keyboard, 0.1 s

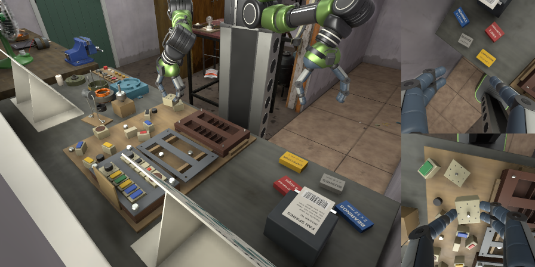R -131 448 878, -1 100 0, 87 0 -49, 38, tips 0 -27 145, 12 28 146, -12 28 146. L 337 342 631, 12 95 -29, -96 19 20, 80, tips 0 49 146, 12 -48 147, -12 -48 147. Base. Camera 558, -2 59 81, 100 3 0

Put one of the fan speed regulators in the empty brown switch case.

R> d15 s7 q8 x15 L> x1
